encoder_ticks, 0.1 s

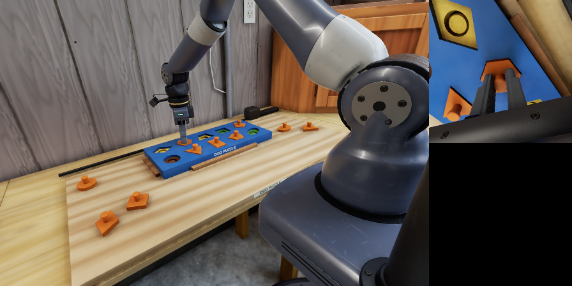R joints -12 56 69 0 55 -57, 593 116 63, 0 0 -100, 93 -36 0, 17. Torso joints 474. Base. Camera -75 392 372, 78 -47 -42, -54 -84 -6
1909,2691,2830,2049,2671,1399,17,474,0,0,2048

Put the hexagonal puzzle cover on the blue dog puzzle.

1909,2692,2829,2049,2672,1400,28,474,0,0,2048
